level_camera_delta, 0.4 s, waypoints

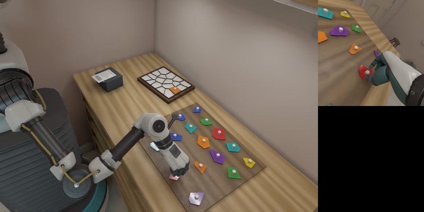R 100 730 433, 0 100 0, 79 0 -61, 10, tips 15 29 124, 15 65 125, 6 44 74, -10 40 66, -21 39 60. Base. Camera 772, 3 68 73, 100 -4 0

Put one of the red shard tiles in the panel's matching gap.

R500513500500500500490t500508500i501493500m500500499r500500500l500500500 B500500500
